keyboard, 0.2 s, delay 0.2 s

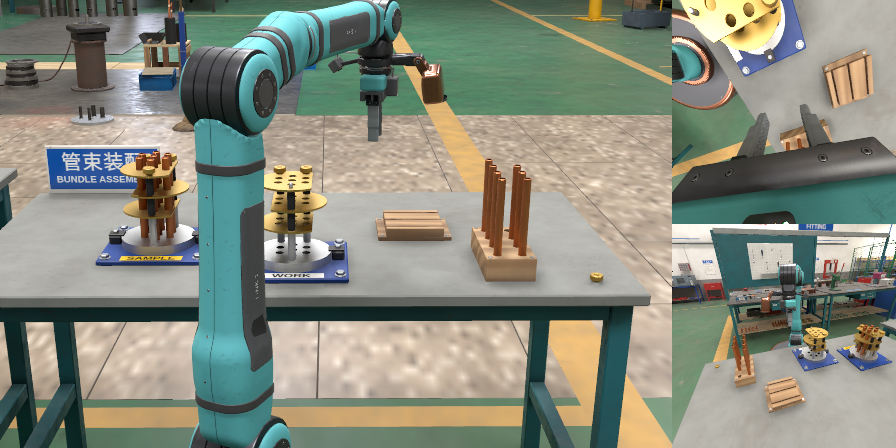R 79 399 1764, 0 100 0, 16 0 99, 44. Base. Camera 680, 0 32 95, 100 0 0

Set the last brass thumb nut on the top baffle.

> d47 s10 q8
